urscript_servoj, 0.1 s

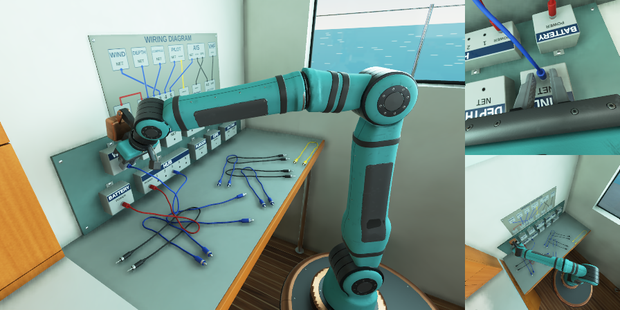R joints -30 0 99 -29 45 44, 733 301 193, 69 0 -72, 0 100 0, 24. Camera 107 696 531, 47 -76 -44, -86 -51 -4
servoj([-0.5264, 0.0024, 1.7204, -0.5132, 0.7889, 0.7743])
rq_move(200)

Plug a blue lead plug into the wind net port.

servoj([-0.5288, -0.0012, 1.7219, -0.5178, 0.7902, 0.7780])
